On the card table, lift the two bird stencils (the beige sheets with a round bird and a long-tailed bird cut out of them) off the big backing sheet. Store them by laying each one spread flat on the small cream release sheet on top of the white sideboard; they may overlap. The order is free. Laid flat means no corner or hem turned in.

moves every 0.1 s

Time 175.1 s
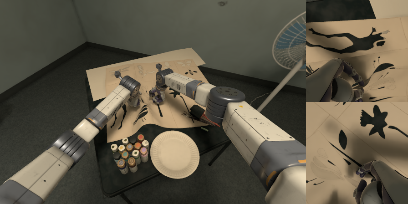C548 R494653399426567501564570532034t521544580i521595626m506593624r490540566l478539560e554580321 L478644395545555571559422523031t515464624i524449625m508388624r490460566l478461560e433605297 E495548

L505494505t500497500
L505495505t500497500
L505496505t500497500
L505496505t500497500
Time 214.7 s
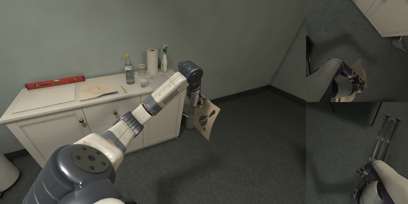C535 R617595250456570557568567470036t521544580i521598626m504593625r490540566l478539560e614556148 L562595394583545534548412498000t514459626i525451625m504449621r490460565l479461558e475598349 E552535

B461568493
B460568493
B460568493
B460569493
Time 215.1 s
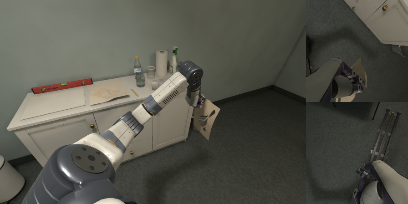C535 R617595250456570557568567470036t521544580i521598626m504593625r490540566l478539560e618556147 L562595394583544534548412498000t514459626i525451625m504449621r490460565l479461558e478598348 E552535

B460566493
B460565493
B462563494
B462561494
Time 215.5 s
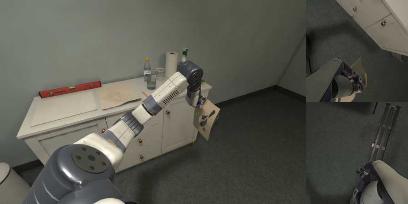C535 R617595250456570557568567470036t521544580i521598626m504593625r490540566l478539560e614556149 L562595394583544534548412498000t514459626i525451625m504449621r490460565l479461558e475598349 E552535

B463558494
B465556494
B466553494
B468550495
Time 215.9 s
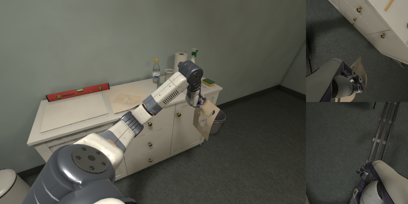C535 R617595250456570557568567470036t521544580i521598626m504593625r490540566l478539560e617556147 L562595394583544534548412498000t514459626i525451625m504449621r490460565l479461558e478598348 E552535

B470547495
B472543496
B474539496
B477535496
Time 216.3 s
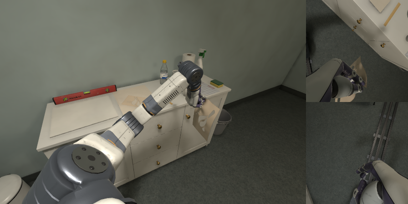C535 R617595250456570557568567470036t521544580i521598626m504593625r490540566l478539560e614556148 L562595394583544534548412498000t514459626i525451625m504449621r490460565l479461558e475598349 E552535

B479531497
B482527497
B485522498
B488517498
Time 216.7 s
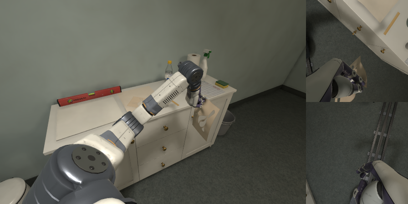C535 R617595250456570557568567470036t521544580i521598626m504593625r490540566l478539560e615556148 L562595394583544534548412498000t514459626i525451625m504449621r490460565l479461558e476598349 E552535

B491513499
B494509499
hold
hold
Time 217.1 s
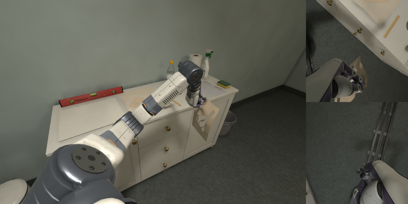C535 R617595250456570557568567470036t521544580i521598626m504593625r490540566l478539560e614556148 L562595394583544534548412498000t514459626i525451625m504449621r490460565l479461558e475598349 E552535

hold
hold
hold
hold
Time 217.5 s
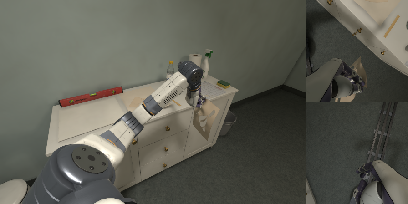C535 R617595250456570557568567470036t521544580i521598626m504593625r490540566l478539560e614556148 L562595394583545534548412498000t514459626i525451625m504449621r490460565l479461558e475598349 E552535

hold
hold
hold
hold
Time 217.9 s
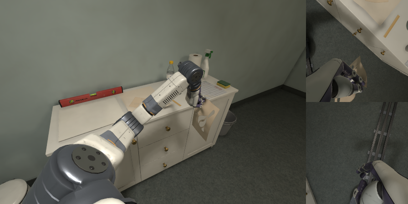C535 R617595250456570557568567470036t521544580i521598626m504593625r490540566l478539560e614556148 L562595394583545534548412498000t514459626i525451625m504449621r490460565l479461558e475598349 E552535

hold
hold
hold
L495493503500498499500e501501499
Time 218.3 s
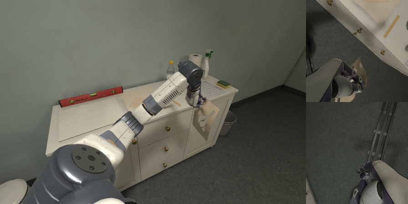C535 R617595250456570557568567470036t521544580i521598626m504593625r490540566l478539560e614556148 L562595394583544534548412498000t514459626i525451625m504449621r490460565l479461558e475598349 E552535

L488486507500495499500e503501499
L481478511501493498500e505501499
L478472514501491498500e507499500
L474467517501489497500e508496502
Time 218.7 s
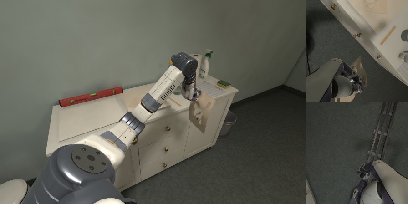C535 R617595250456570557568567470036t521544580i521598626m504593625r490540566l478539560e614556148 L555587399580542542546411502000t514459626i525451625m504449621r490460565l479461558e477598349 E552535

L471465520501487497500e508493503
L467468522501487496500e504491504
L465472524501487496500e500492504
L463478527503485495500e498497502
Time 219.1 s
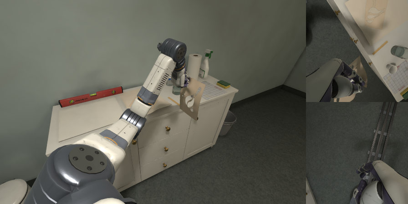C535 R617595250456570557568567470036t521544580i521598626m504593625r490540566l478539560e614556148 L540573409573537558539408509000t514459626i525451625m504449621r490460565l479461558e478595350 E552535

L462483529504483494500e498501500
L462490530504483493500e496505498
L461495531504483493500e495507497
L461499532505483493500e496508496
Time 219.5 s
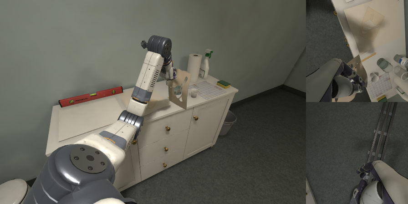C535 R617595250456570557568567470036t521544580i521598626m504593625r490540566l478539560e614556148 L523568423560527575527405512000t514459626i525451625m504449620r490460565l479461558e477596350 E552535

L461499533505483493500e497507496
L461500532505484493500e499505497
L461500532505484493500e502503498
L463501532504484493500e505502499
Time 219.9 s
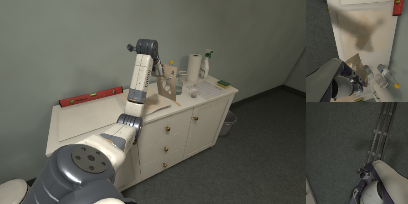C535 R617595250456570557568567470036t521544580i521598626m504593625r490540566l478539560e614556148 L509568435546517587517402510000t514459626i525451625m504449620r490460565l479461558e476599349 E552535

L464501533504484493500e508499500
L466502531504486494500e513498500
L469503528504488496500e517496499
L473505525503490498500e519494500
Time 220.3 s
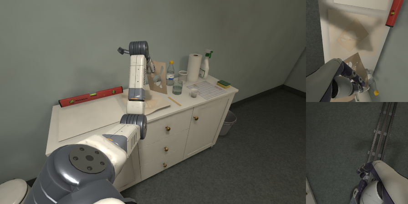C535 R617595250456570557568567470036t521544580i521598626m504593625r490540566l478539560e614556148 L493569449528509596506400507000t514459626i525451625m504450620r490460565l479461558e481598349 E552535

L473504525503491499500e518490502
L474506525502492499500e517488503
L474506526502492498500e515485504
L475507526502492498500e514483505
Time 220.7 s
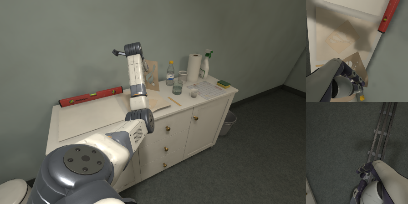C535 R617595250456570557568567470036t521544580i521598626m504593625r490540566l478539560e614556148 L481571459517506598503400505000t514459626i525451625m504450620r490460565l479461558e487593350 E552535

L474507526503492499500e511481506
L475507526503492499500e508480506
L475507526502492499500e500480507
L476507525502492499500e492482509
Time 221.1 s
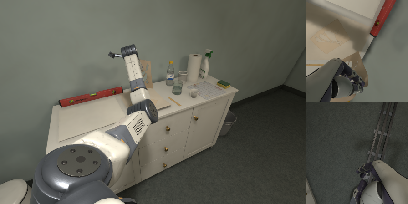C535 R617595250456570557568567470036t521544580i521598626m504593625r490540566l478539560e614556148 L470574470507502600501400502000t514459626i525451625m504450620r490460565l479461558e490585353 E552535

L476506523502493499500e489482509
L481505519502495499500e493483507
L486503514501496499500e495485505
L494501507e496492503
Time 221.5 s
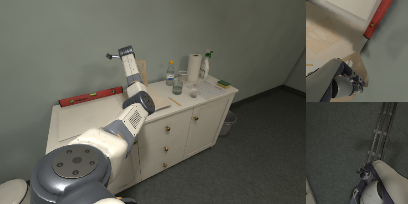C535 R617595250456570557568567470036t521544580i521598626m504593625r490540566l478539560e614556148 L463576477500500600500400500000t514459626i525451625m504450620r490460565l479461558e486578356 E552535

hold
hold
hold
hold
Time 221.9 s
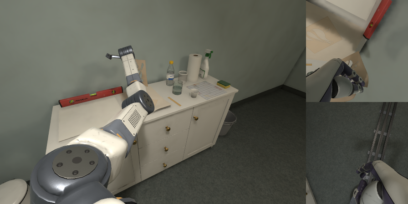C535 R617595250456570557568567470036t521544580i521598626m504593625r490540566l478539560e614556148 L463576477500500600500400500000t514459626i525451625m504450620r490460565l479461558e486578356 E552535

hold
L500498499
hold
hold
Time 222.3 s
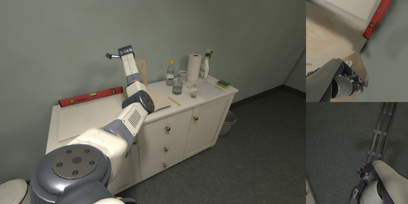C535 R617595250456570557568567470036t521544580i521598626m504593625r490540566l478539560e614556148 L463576477500500600500400500000t514459626i525451625m504450620r490460565l479461558e486577356 E552535

hold
hold
L506507502501497500500
L511514504502495500500e511503498
L516520506502493499500e516501496
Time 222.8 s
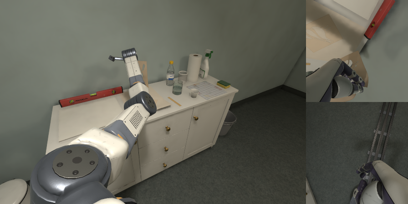C535 R617595250456570557568567470036t521544580i521598626m504593625r490540566l478539560e614556148 L465579478495499600500400499000t514459626i525451625m504450620r490460565l479461558e488578355 E552535

L516520507501493499500e514497496
L515521506501492500500e519490497
L513521505501493500500e525477498
L512518503501495500500e523475498
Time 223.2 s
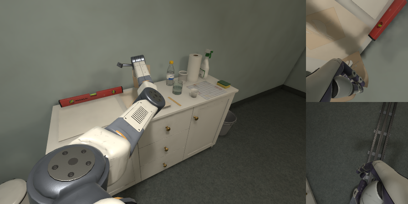C535 R617595250456570557568567470036t521544580i521598626m504593625r490540566l478539560e614556148 L470586480486497599499400497000t514459626i525451625m504450620r490460565l479461558e496574354 E552535

L510515501499497500500e513479499
L505514498e508490499
L502513497498499500500e504498500
L500512495497500501500e504503498
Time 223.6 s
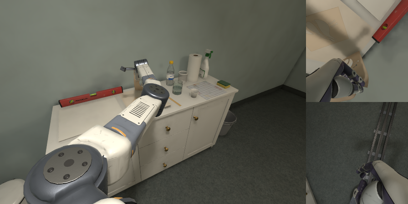C535 R617595250456570557568567470036t521544580i521598626m504593625r490540566l478539560e614556148 L473593480484499599500400499000t514459626i525451625m504450620r490460565l479461558e500569354 E552535

L501512493496500501500
L501512490494500501500
L501512487493500502500
L501512485493501502500
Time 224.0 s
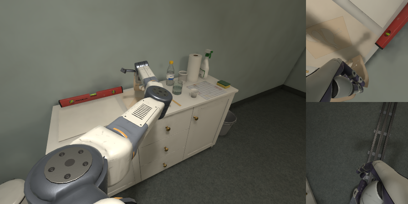C535 R617595250456570557568567470036t521544580i521598626m504593625r490540566l478539560e614556148 L473598475484506599502400507000t514459626i525451625m504450620r490460565l479461558e502571352 E552535

L502512485494501502500
L502512485494500502500
L502512486493500503500
L501511487493500503500
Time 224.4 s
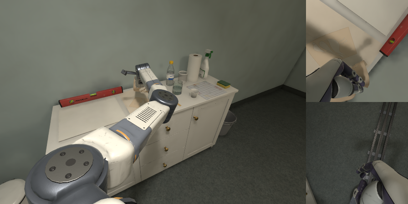C535 R617595250456570557568567470036t521544580i521598626m504593625r490540566l478539560e614556148 L474603469485515598506401516000t514459626i525451625m504450620r490460565l479461558e507573349 E552535

L501509488494500502500
L501506493
hold
hold
hold
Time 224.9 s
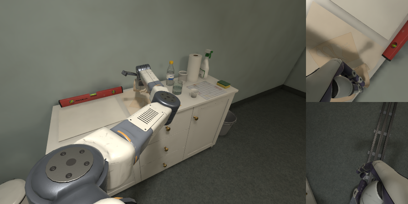C535 R617595250456570557568567470036t521544580i521598626m504593625r490540566l478539560e614556148 L474606467484518597507402520000t514459626i525451625m504450620r490460565l479461558e509574348 E552535

hold
hold
L500504495497501501500
L500510490493501503500
L500515487490502504500
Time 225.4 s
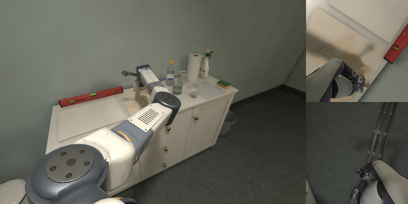C535 R617595250456570557568567470036t521544580i521598626m504593625r490540566l478539560e614556148 L474608464485524596510404525000t514459626i525451625m504450620r490460565l479461558e509574348 E552535

L499517486489502504500
L499517485489502504500
L499517485489501504500
L500517486489501504500
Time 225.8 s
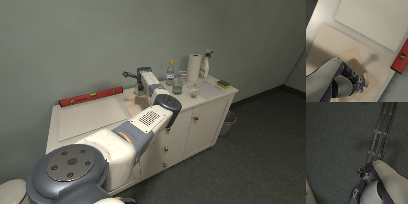C535 R617595250456570557568567470036t521544580i521598626m504593625r490540566l478539560e614556148 L474616458485537592516409539000t514459626i525452625m504450620r490460565l479461558e510576347 E552535

L500517487489501504500
L500517488490501504500
L500515490492501503500
L500514491493501503500
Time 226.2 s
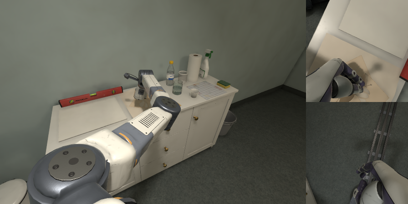C535 R617595250456570557568567470036t521544580i521598626m504593625r490540566l478539560e614556148 L474623453485548586521416550000t514459626i525452625m504450620r490460565l479461558e509578347 E552535

L500514491493501503500
L501515491492501503500
L501515492492501503500
L501515492493500503500
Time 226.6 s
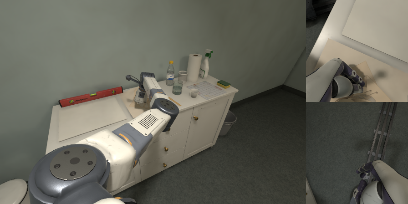C535 R617595250456570557568567470036t521544580i521598626m504593625r490540566l478539560e614556148 L474629450484556581525423558000t514460626i525452625m504450620r490460565l479461558e508580347 E552535

L500515492493500503500
L500514492493501502500
L500511494494501502500
L501507496
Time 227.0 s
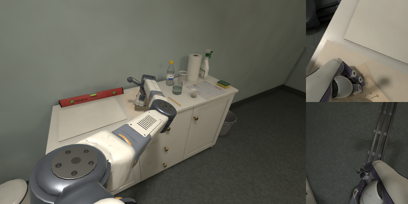C535 R617595250456570557568567470036t521544580i521598626m504593625r490540566l478539560e614556148 L474634447482562577528428564000t514460626i525452625m504450620r490460565l479461558e506582347 E552535

hold
hold
hold
hold
